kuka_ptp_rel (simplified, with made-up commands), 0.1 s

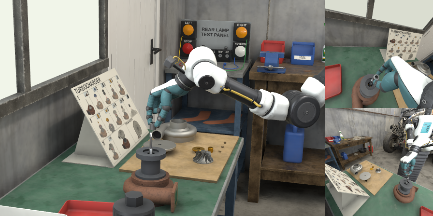R joints 40 -1 76 -27 -83 67, 639 -289 232, 31 15 -94, 43 -90 0, 6, tips 15 32 125, 16 62 125, 7 45 66, -10 42 58, -21 41 53. Torso joints 442. Base. Camera 1022 1155 655, -26 -93 -25, -96 27 2

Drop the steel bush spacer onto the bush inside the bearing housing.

PTP_REL {A1 0.13, A2 0.00, A3 -0.51, A4 -0.02, A5 0.34, A6 0.19}
GRIP(0.0)
